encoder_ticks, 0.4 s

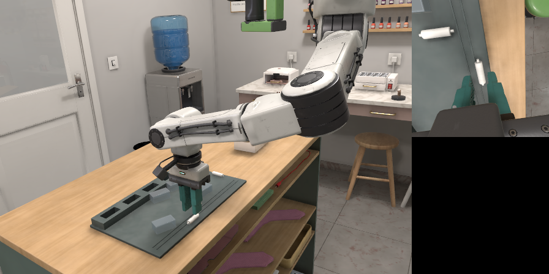R joints -121 80 108 101 -76 -75 89, 488 389 52, 0 0 -100, -96 -28 0, 22. Torso joints 526. Base. Camera -157 830 531, 74 -58 -35, -63 -77 -6
676,2953,3271,3202,1186,1191,3065,22,526,0,0,2048

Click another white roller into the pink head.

681,2928,3294,3179,1211,1212,3070,23,526,0,0,2048
